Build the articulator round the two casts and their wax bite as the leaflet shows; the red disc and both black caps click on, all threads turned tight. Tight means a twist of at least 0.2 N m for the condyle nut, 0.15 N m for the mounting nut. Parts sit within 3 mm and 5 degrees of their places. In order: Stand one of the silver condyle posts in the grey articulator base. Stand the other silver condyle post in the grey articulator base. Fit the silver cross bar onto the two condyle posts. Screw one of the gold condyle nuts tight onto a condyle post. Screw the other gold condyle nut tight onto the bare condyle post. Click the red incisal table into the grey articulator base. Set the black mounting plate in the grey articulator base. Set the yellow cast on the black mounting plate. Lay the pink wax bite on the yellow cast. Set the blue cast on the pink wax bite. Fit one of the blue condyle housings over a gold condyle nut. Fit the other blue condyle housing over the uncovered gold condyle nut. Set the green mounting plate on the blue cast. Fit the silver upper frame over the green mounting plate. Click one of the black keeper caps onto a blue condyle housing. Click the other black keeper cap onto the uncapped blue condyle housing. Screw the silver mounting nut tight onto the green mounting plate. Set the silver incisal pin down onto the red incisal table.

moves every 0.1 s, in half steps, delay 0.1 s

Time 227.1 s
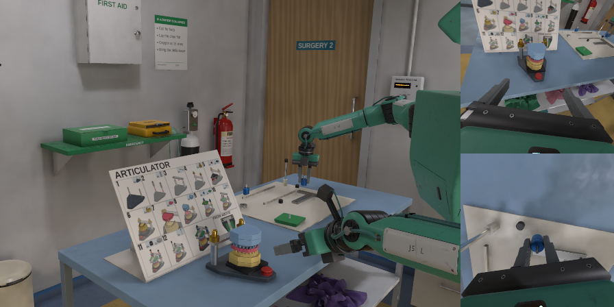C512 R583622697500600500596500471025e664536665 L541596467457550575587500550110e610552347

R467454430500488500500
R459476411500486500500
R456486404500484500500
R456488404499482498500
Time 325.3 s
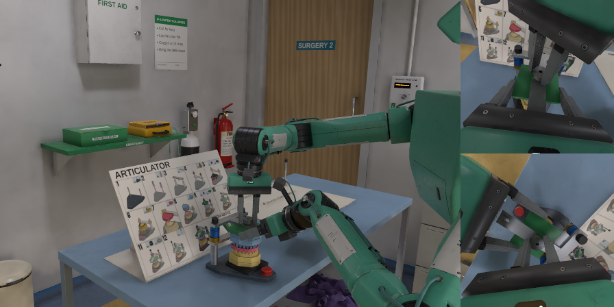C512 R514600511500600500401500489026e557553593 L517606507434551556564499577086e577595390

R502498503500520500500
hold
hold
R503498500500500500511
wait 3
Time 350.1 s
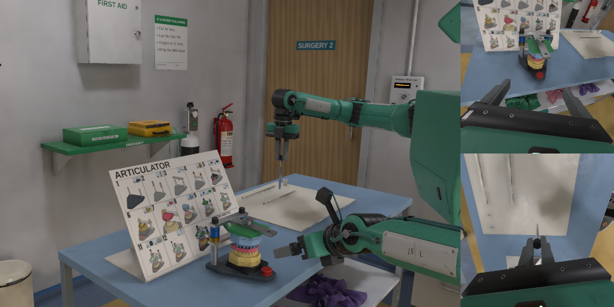C512 R546580612500600501591500458015e623541662 L540598466456550575586500550107e610552347

R483486394500464500500e413506464
R483486394500464500500e410502456
R484484391499466498500e413502454
R482484392500466500500e413500447
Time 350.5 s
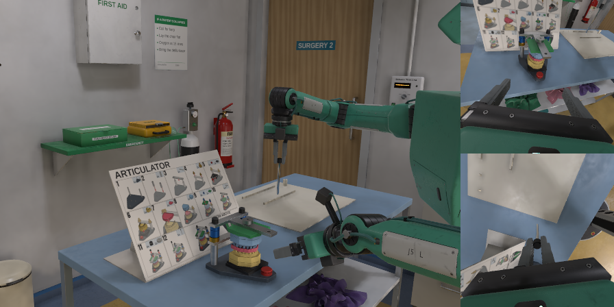C512 R543578592500600500598500482015e605542654 L540598466456550575586500550107e610552347

R483486394498464501500e414496441
R485486393498464501500e420476439 Le497504500
R484484391500464500500e422470433 Le496496501
R482484392500464500500e422476425
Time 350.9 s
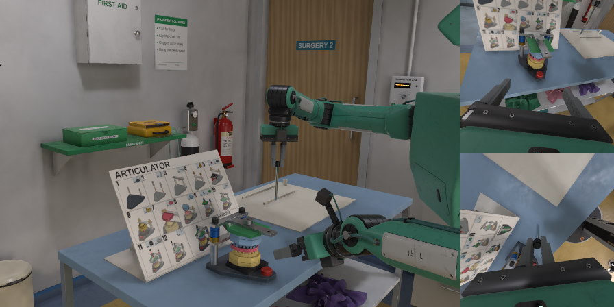C512 R538575565500600500599500512015e586539641 L540598466456550575586500550107e610552347

R484488396498464501500e432478426
R484484396498466501500e437462419
R486484394498466501500e440468413
R485488393498464501500
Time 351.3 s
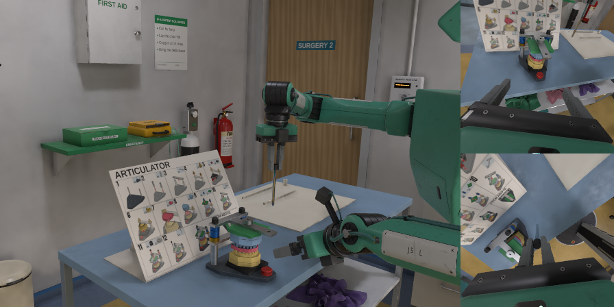C512 R533571541500600500592500539015e570532624 L540598466456550575586500550107e610551347

R483484394498464501500
R484486396500464500500
R484488398498466501500
R485492407498470501500
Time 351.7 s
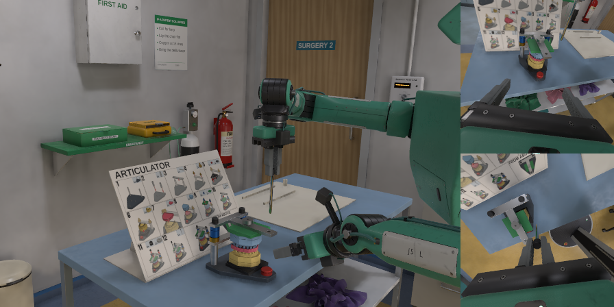C512 R529569517501600500578499563015e559529603 L540598466456550575586500550107e610552347

R490502431498476501500
R494512457498484501500
R500510483498492501500
R503502498
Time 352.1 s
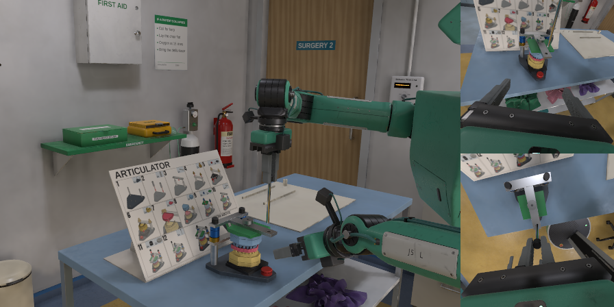C512 R526569501501600500565500576015e554529588 L540598466456550575586500550107e610552347

R502498503
hold
hold
hold
R503498505
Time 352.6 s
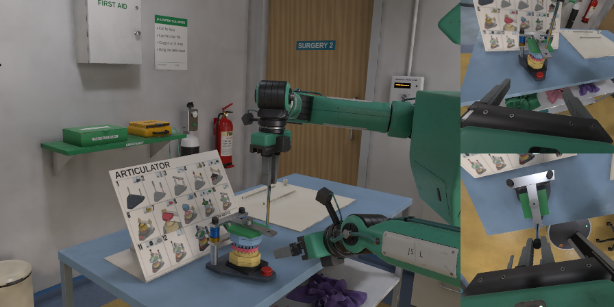C512 R526570500500600500564500577015e554529588 L540598466456550575586500550107e610552347

R505498507
hold
hold
hold
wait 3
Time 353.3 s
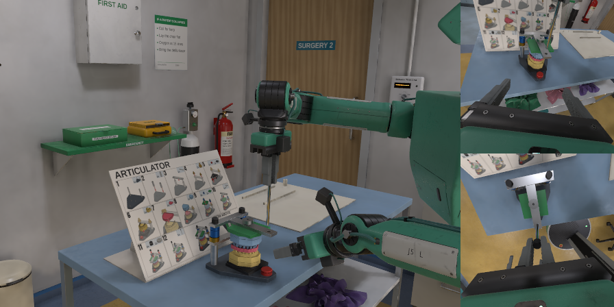C512 R526570500500600500564500577015e554529588 L540598466456550575586500550107e610552347

R506508498501500502500
R509516496
R509518496
R506514501500500500500
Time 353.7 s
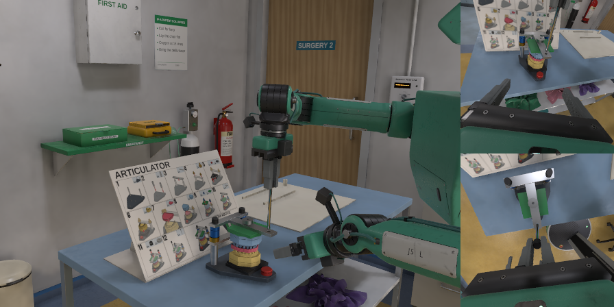C512 R527573500500600500564500577015e554530588 L540598466456550575586500550107e610552347

R502514503
R502514503
hold
hold
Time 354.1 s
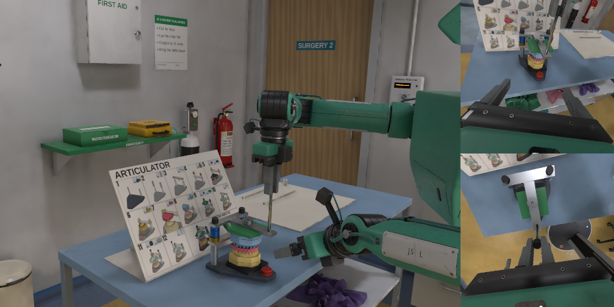C512 R528576500500600500564500577015e554532588 L540598466456550575586500550107e610552347

R503498500
hold
R501502502
R502518503
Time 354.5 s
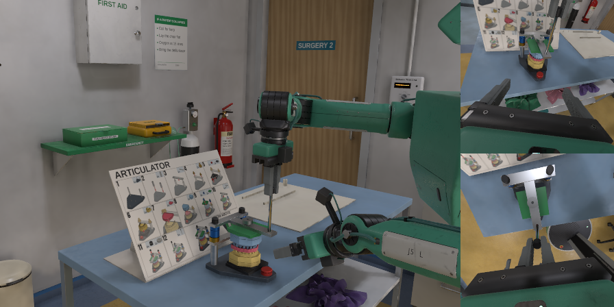C512 R528576499500600500564500577015e554532588 L540598466456550575586500550107e610552347

R502538503
R501550502
R501552502
R501552502
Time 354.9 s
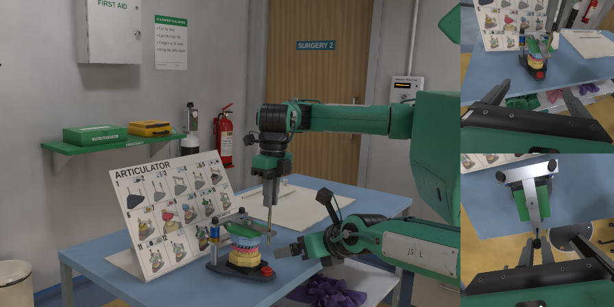C512 R527585499500600500564500577015e554536588 L540598466456550575586500550107e610552347

R502552503
R502546503
R501534502
R501518502
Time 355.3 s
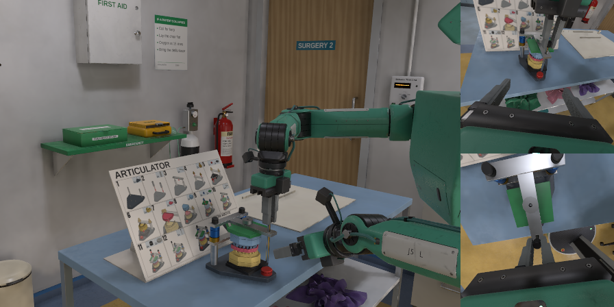C512 R527595500500600500564500577015e554542588 L540598466456550575586500550107e610552347

hold
hold
hold
R503506500501500502500
R503512500
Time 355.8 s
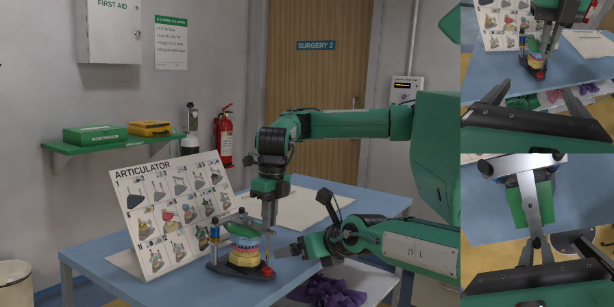C512 R527598500500600500564500577015e554544588 L540598466456550575586500550107e610552347

R502510503
R502502503
hold
hold
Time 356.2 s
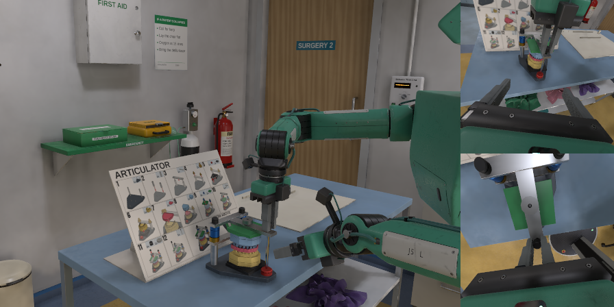C512 R527600499499600500564500577015e554545588 L540598466456550575586500550107e610552347

R501500502500500500513
hold
hold
hold
R504498502
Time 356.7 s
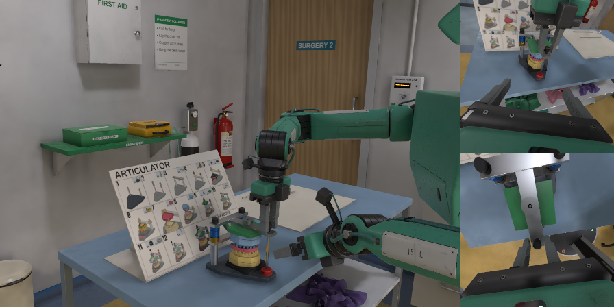C512 R527600499500600501564500577028e554545588 L540598466456550575586500550107e610552347

hold
hold
hold
R501470502
R505438504500500500540
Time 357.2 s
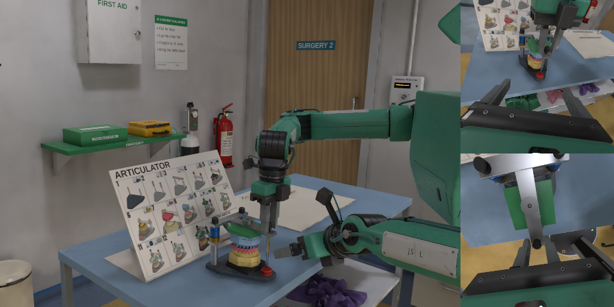C512 R527600500499600501564500577028e554545588 L540598466456550575586500550107e610552347

R517418513500500500540
R530416525500500500530
R550432546
R564456562
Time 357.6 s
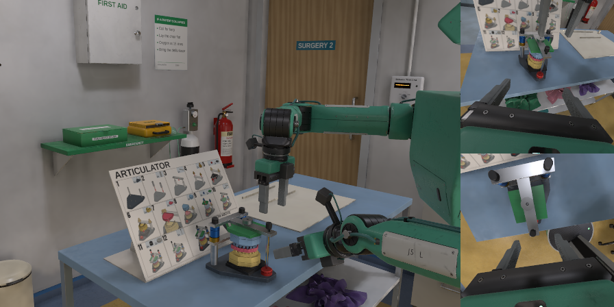C512 R530584502499600501564500577070e555537591 L540598466456550575586500550107e610552347

R572468569
R574474570
R574476565499500498500
R566478558
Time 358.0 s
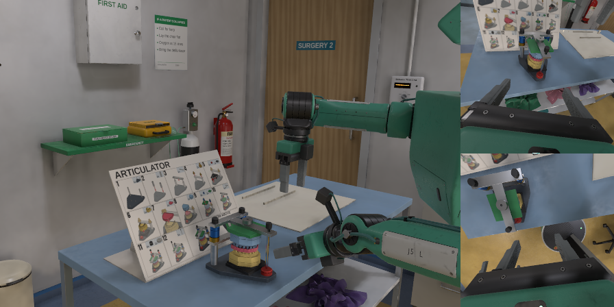C512 R545576516499600500564500577070e560533607 L540598466456550575586500550107e610552347

R551484547
R536488533
R521494519
hold
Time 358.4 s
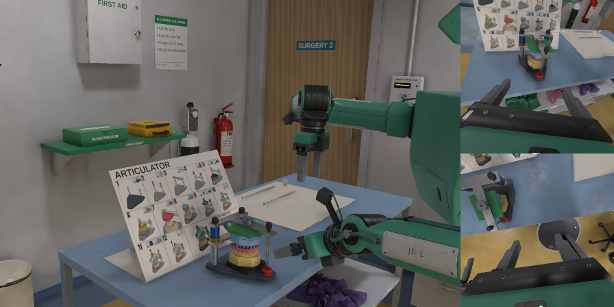C512 R556572526499600500564501577070e566532617 L540598466456550575586500550107e610552347

hold
hold
hold
hold
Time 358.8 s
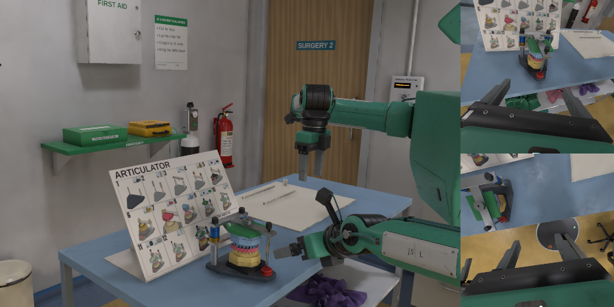C512 R557572527500600500564500577070e566532618 L540598466456550575586500550107e610552347

hold
hold
hold
hold
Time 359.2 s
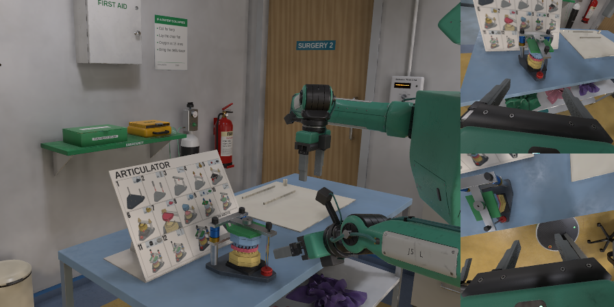C512 R557572527500600500564500577070e566532618 L540598466456550575586500550107e610552347

hold
hold
hold
hold
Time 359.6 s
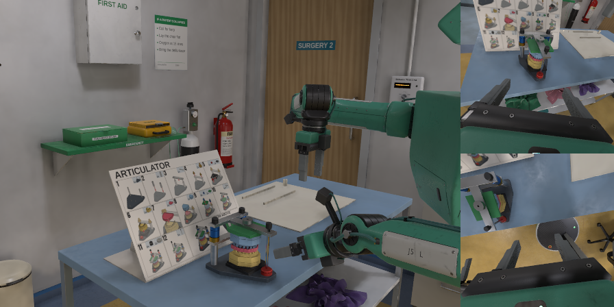C512 R557572527500600500564500577070e566532618 L540598466456550575586500550107e610552347

done
